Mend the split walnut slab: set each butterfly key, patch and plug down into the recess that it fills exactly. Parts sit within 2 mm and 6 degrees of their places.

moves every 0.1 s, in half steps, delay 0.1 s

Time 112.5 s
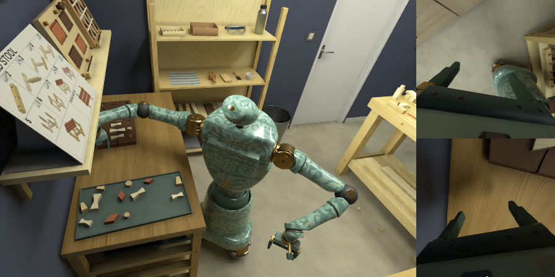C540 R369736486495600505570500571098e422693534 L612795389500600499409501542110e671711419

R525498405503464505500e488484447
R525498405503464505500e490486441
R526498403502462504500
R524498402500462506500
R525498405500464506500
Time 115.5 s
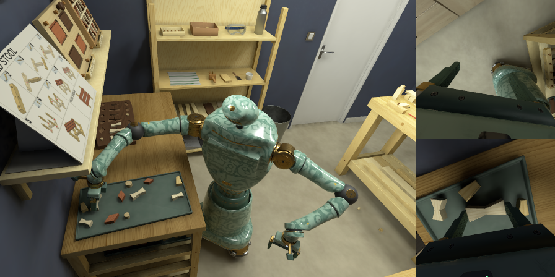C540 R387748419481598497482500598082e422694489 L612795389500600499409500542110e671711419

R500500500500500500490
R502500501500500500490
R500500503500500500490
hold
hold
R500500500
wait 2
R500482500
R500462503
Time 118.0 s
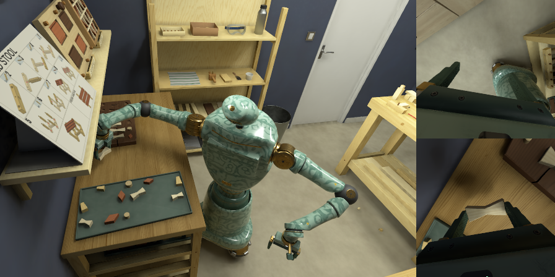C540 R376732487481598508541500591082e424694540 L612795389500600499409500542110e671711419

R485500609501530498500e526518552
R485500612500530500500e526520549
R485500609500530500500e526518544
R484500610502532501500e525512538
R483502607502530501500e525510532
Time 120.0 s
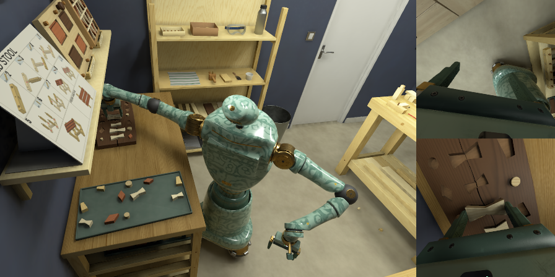C540 R362737577497598520598500517082e435700558 L612795389500600499409500542110e671711419

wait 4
R501508498
R501514498
R501514498499500502500
R501512498
R502510501
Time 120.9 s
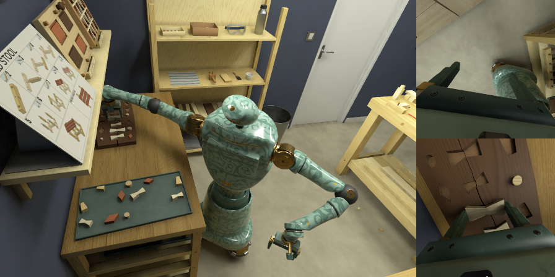C540 R362740576496598520598500518082e435701559 L612795389500600499409500542110e671711419

R502510501
R500510500
R500514500
R500516500
R500516500
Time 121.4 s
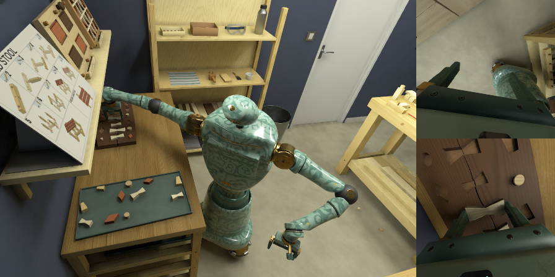C540 R363742576496598520598500518082e436701559 L612795389500600499409500542110e671711419

R502514501
hold
hold
R500514503
R500516503
R500518503
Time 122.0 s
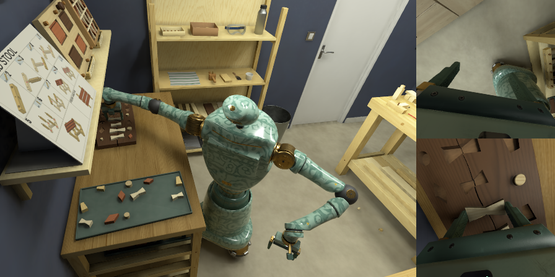C540 R363743576496598520598500518082e436701559 L613795389500600499409500542110e671711419

hold
R500516503
R499510502
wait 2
R500506500
R500502500497500500510
R500500500497500500508
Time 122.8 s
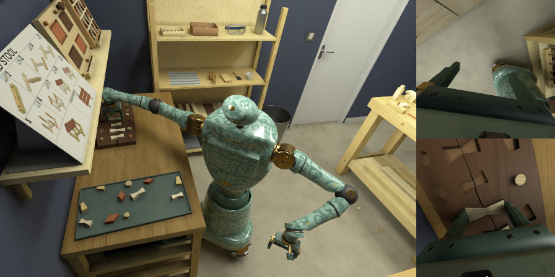C540 R363743576496598520598500518082e436702559 L612795389500600499409500542110e671711419

hold
R500498500500500500500
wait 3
R502500501
hold
Re506486508
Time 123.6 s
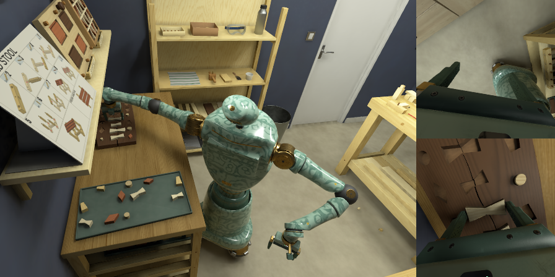C540 R362743576496598520598500518090e436701559 L612795389500600499409500542110e671711419

Re506472508
hold
Re506474505
R500498500
hold
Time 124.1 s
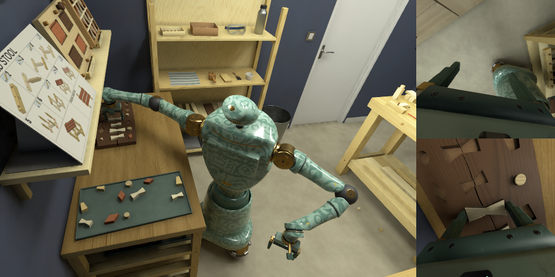C540 R363744576496598520598500518090e437696561 L612795389500600499409500542110e671711419

hold
hold
R500482500
R501466493500498500500
R502466467502490501500
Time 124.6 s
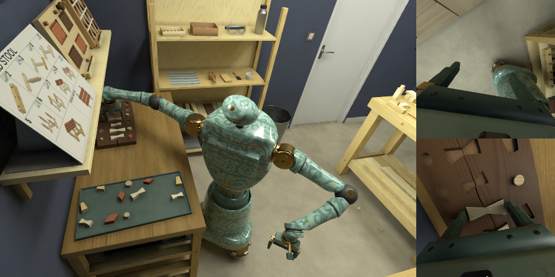C540 R363741576496598519598500518090e437695561 L612795389500600499409500542110e671711419

R504476440502482501467
R507486416502472501500
R509494402503466500500
R507498392503462500500
R507500392502462501500e488504489
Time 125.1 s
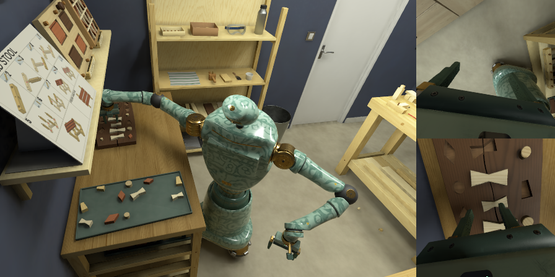C540 R364736556491597521591500541057e439693563 L612795389500600499409501542110e671711419

R508500390500462500500e485504484
R508498390500462500500e480500477
R508498390502462501500e477502472
R508500390502462501500e477504469
R508500390502462501500
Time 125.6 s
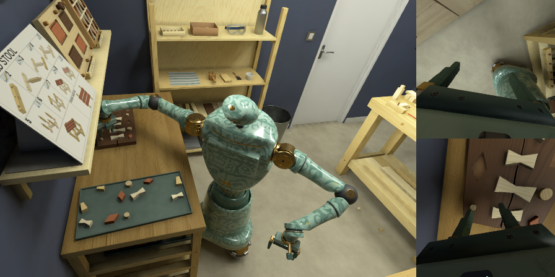C540 R366736526483597518571500570057e435694559 L612795389500600499409500542110e671711419

R507498392500464503500
R507498392499464502500
R508498390500462500500
R508498390500462503500
R508498390500462503500
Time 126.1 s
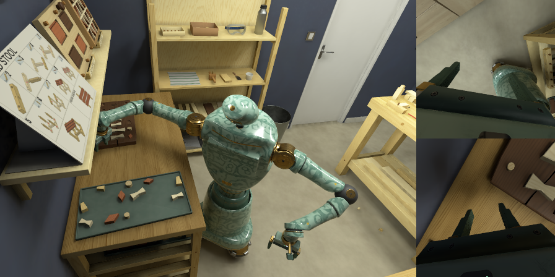C540 R368736496476596511542500591057e427694547 L612795389500600499409501542110e671711419

R509498392500462503500
R508498393500464503500
R508498393500464503500
R508498390500462503500
R509498392499462504500
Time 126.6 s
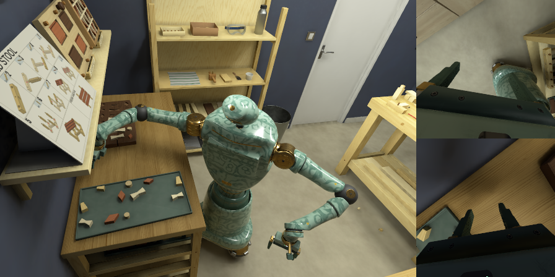C540 R371736465472596503508499600057e421694529 L612795389500600499409501542110e671711419

R509498392497464503500e491496428
R509498392497464503500
R508496393499462504500
R509498392499462504500
R509498392497464503500
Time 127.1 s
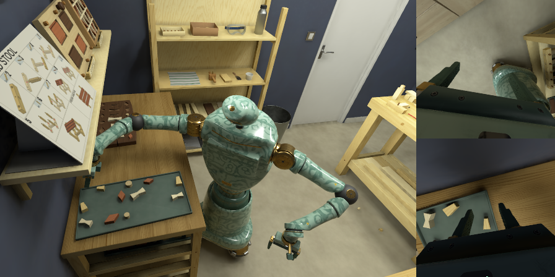C540 R373736435470595492472500596057e419694508 L612795389500600499409501542110e671711419

R510504400497462503500
R507512416497464503500
R503520442497470503500
R502524464499476502500
R500522484499484502500
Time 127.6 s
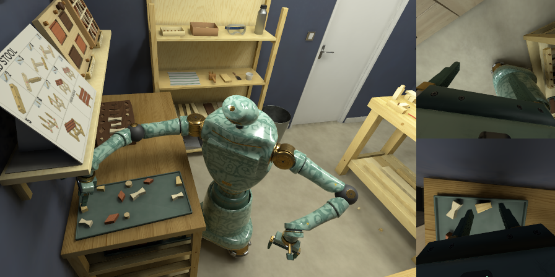C540 R376740412473595481443500582057e422696488 L612795389500600499409500542110e671711419

R500514494499492502500
hold
hold
hold
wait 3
R502510501
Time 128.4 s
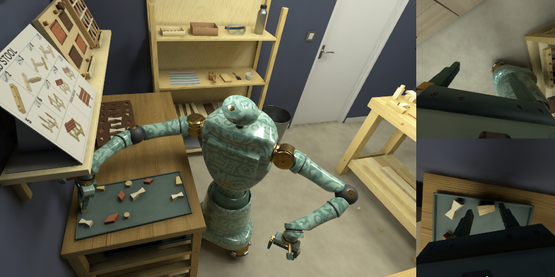C540 R376742411474594479439500579057e422698487 L612795389500600499409500542110e671711419

R500520503
R499524502
R500520500
R500514500
R500506500
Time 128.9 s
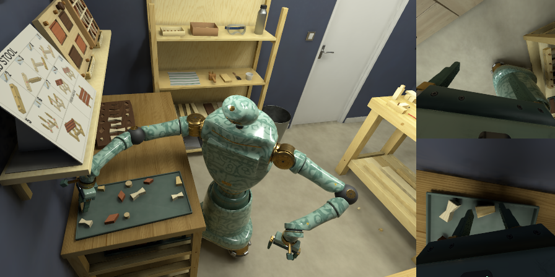C540 R376748411474594480439500579057e422700487 L612795389500600499409500542110e671711419

hold
hold
R502498501499500502460
R502498501499500502460
R499500502500500500460
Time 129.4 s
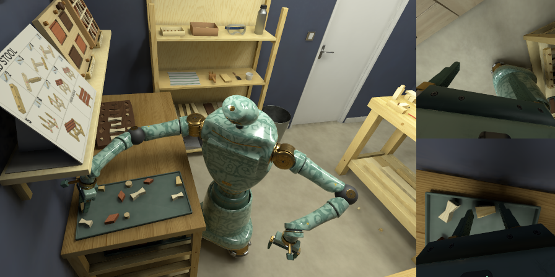C540 R376748411473594479439500579057e422700488 L612795389500600499409500542110e671711419

hold
R502498501
R502498501500500500490
R500498500500500500490
R500498500500500500490
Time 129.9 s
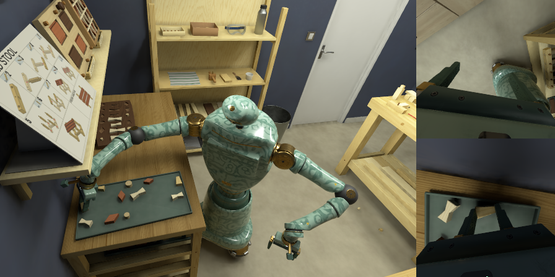C540 R375748411474594479439500579041e422700488 L612795389500600499409500542110e671711419

hold
hold
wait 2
R502482501
R502462501
R502444510
